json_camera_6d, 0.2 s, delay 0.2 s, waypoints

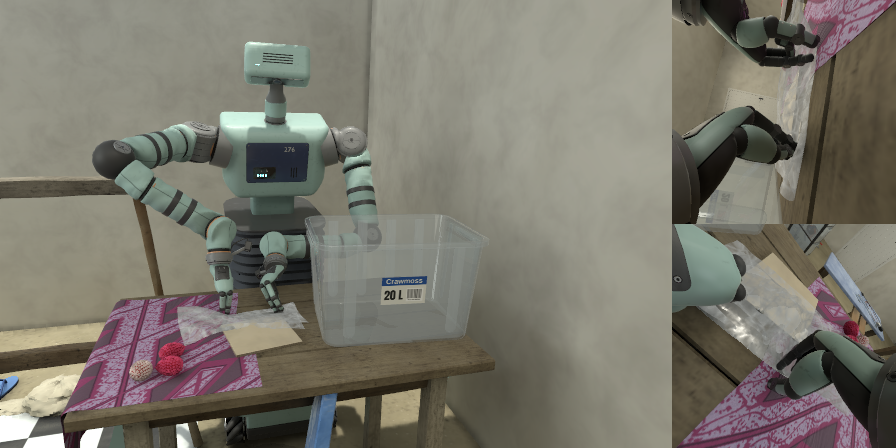R -278 214 1144, -9 89 44, 26 45 -86, 7, tips 12 25 104, 13 54 106, 5 36 63. L -150 216 1161, 37 90 -25, 31 13 94, 0, tips 11 -38 104, 19 -40 105, 3 -39 105. Camera 1109, 2 -97 -24
{"right": {"position": [-0.278, 0.214, 1.144], "rotation": [0.963, -0.037, 0.269, 0.256, 0.447, -0.857], "gripper": 0.007, "thumb": [0.012, 0.025, 0.104], "index": [0.013, 0.054, 0.106], "middle": [0.005, 0.036, 0.063]}, "left": {"position": [-0.150, 0.216, 1.161], "rotation": [-0.876, 0.423, 0.233, 0.313, 0.129, 0.941], "gripper": 0.000, "thumb": [0.011, -0.038, 0.104], "index": [0.019, -0.040, 0.105], "middle": [0.003, -0.039, 0.105]}}

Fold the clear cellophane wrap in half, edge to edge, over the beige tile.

{"right": {"position": [-0.297, 0.218, 1.139], "rotation": [0.961, -0.007, 0.275, 0.248, 0.451, -0.857], "gripper": 0.009, "thumb": [0.012, 0.026, 0.104], "index": [0.012, 0.058, 0.106], "middle": [0.005, 0.036, 0.062]}, "left": {"position": [-0.150, 0.216, 1.161], "rotation": [-0.874, 0.422, 0.240, 0.320, 0.129, 0.939], "gripper": 0.000, "thumb": [0.014, -0.048, 0.100], "index": [0.017, -0.032, 0.102], "middle": [0.003, -0.035, 0.103]}}
